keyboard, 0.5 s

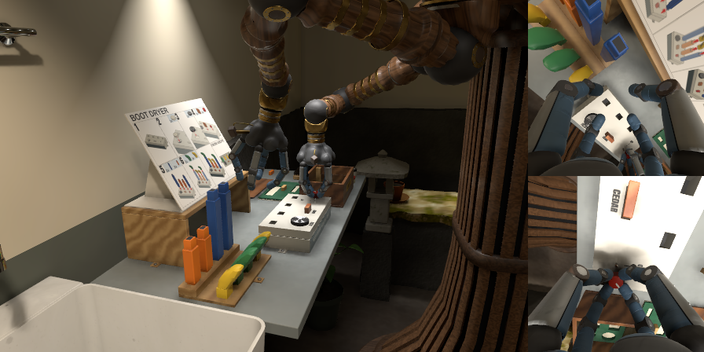R 169 459 1359, 0 100 0, -58 0 82, 21, tips 0 -21 178, 21 -1 178, 0 20 178, -20 0 178. L -35 337 1127, -24 97 9, -95 -25 18, 70, tips 0 45 179, 45 0 179, 0 -45 179, -44 0 179. Base. Camera 555, -1 28 96, 100 3 0

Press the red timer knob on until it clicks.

R> a2 r9 s8 q15 x15
